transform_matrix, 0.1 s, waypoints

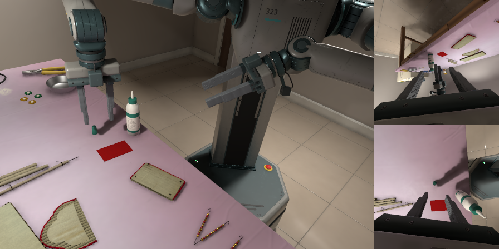R 386 -543 840, 0 0 -100, -44 90 0, 56. L 360 -238 938, 8 -86 -50, 100 10 0, 84. Camera 1024 -308 1302, -81 2 -58, -3 100 9
right matrix: -0.897 -0.441 0.000 0.386 -0.441 0.897 -0.004 -0.543 0.002 -0.003 -1.000 0.840; gripper: 0.056
left matrix: -0.046 0.995 0.084 0.360 0.496 0.096 -0.863 -0.238 -0.867 0.002 -0.498 0.938; gripper: 0.084

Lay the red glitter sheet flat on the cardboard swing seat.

right matrix: -0.797 -0.604 -0.001 0.431 -0.604 0.797 -0.003 -0.493 0.002 -0.001 -1.000 0.841; gripper: 0.064
left matrix: -0.053 0.996 0.077 0.360 0.503 0.093 -0.859 -0.238 -0.863 -0.006 -0.506 0.938
